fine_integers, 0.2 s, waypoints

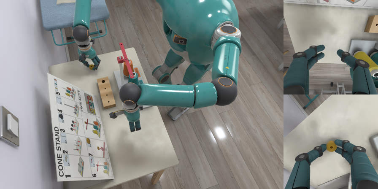R 561 -191 37, -1 0 -100, -62 79 0, 19, tips 0 -18 145, 12 18 146, -12 18 146. L 594 237 131, -1 1 -100, -36 -93 0, 32, tips 0 25 145, 12 -24 147, -12 -24 147. Base. Camera 784 523 964, -31 -38 -87, -79 61 2
56080,-19111,3689,10272,-29631,-34,1918,0,-1834,14515,1151,1786,14642,-1151,1801,14638,59402,23676,13099,-30856,5674,212,3193,0,2512,14548,1151,-2356,14676,-1152,-2428,14689,0,0,0

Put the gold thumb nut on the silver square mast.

55761,-18060,8563,11809,-29048,-29,425,0,-800,14168,1152,1008,14414,-1151,995,14409,59359,23710,13129,-30859,5672,202,3235,0,2565,14544,1151,-2284,14670,-1152,-2356,14686,11,-1,-1
